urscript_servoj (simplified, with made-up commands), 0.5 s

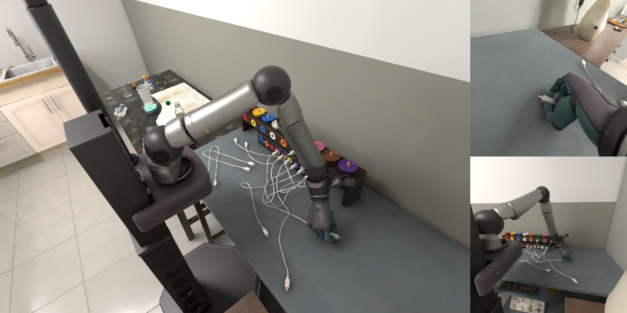R joints 32 66 1 90 114 -50 6, 403 -382 10, 19 -38 -91, -89 -46 0, 1, tips 17 35 106, 19 58 108, 6 44 68, -9 40 60, -21 40 55. Torso joints 777. Base. Camera -40 -634 801, 35 67 -65, 82 -55 -13
servoj([0.5536, 1.1599, 0.0108, 1.5662, 1.9863, -0.8666, 0.1059])
rq_move(252)
set_thumb([0.017, 0.035, 0.106])
set_index([0.019, 0.058, 0.108])
set_middle([0.006, 0.044, 0.068])
set_ring([-0.009, 0.040, 0.060])
set_little([-0.021, 0.040, 0.055])
set_torso([0.777])
set_base([0.000, 0.000, 0.0000])

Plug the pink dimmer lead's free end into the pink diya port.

servoj([0.4804, 0.8489, -0.0046, 1.9132, 1.7827, -0.7620, 0.1092])
rq_move(255)
set_thumb([0.020, 0.057, 0.091])
set_index([0.024, 0.035, 0.090])
set_middle([0.006, 0.044, 0.064])
set_ring([-0.010, 0.041, 0.057])
set_little([-0.021, 0.040, 0.052])
